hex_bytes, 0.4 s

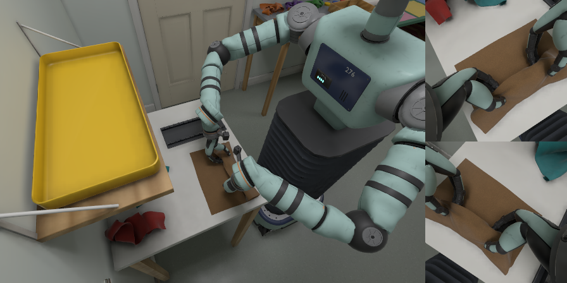R 64 681 432, 70 71 -1, -68 67 -30, 25, tips 13 21 105, 18 58 105, 4 58 105. L 108 682 334, 43 74 52, 71 -63 31, 13, tips 13 -28 103, 18 -53 104, 4 -55 105. Base. Camera 709, 2 80 59, 100 -3 0

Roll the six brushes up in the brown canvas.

80480180081F801809B128008008008008008008008008008037FF7F97E37FE7F6CF280181680F8007F1810800800800800800800
